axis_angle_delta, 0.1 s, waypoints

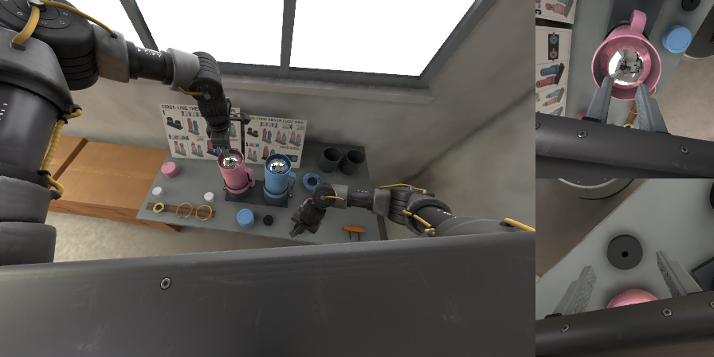R 321 -170 55, 3 2 -100, 60 80 4, 78. L 551 122 343, 0 0 -100, -100 7 0, 30. Base. Camera 117 -3 874, 49 -3 -87, -6 -100 0

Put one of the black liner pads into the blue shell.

right position: -0.1 0.0 -0.5; rotation: -0.44 0.62 0.65 2.7
left position: -0.1 -0.1 0.0; rotation: -0.39 0.26 0.88 0.8
base: 0.0 0.0 0.0
